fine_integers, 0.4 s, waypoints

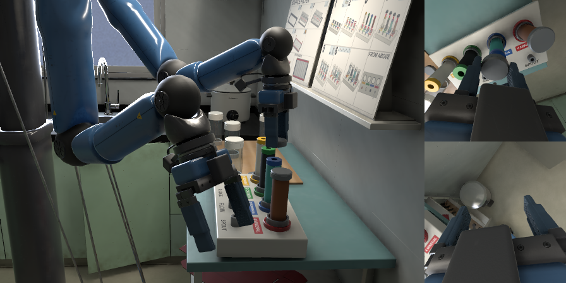R 376 -486 178, 34 -32 -88, -68 -73 0, 94. L 531 -154 230, 7 -5 -100, -61 -79 0, 46. Base. Camera 310 -1028 486, 7 96 -28, 100 -7 2
37577,-48588,17764,26856,-10526,6708,9400,53111,-15446,23005,29444,-10001,1244,4620,0,0,0

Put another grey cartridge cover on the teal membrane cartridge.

37606,-48547,17762,26857,-10522,6704,9400,52670,-15937,20750,29701,-10168,41,4129,-4,18,2
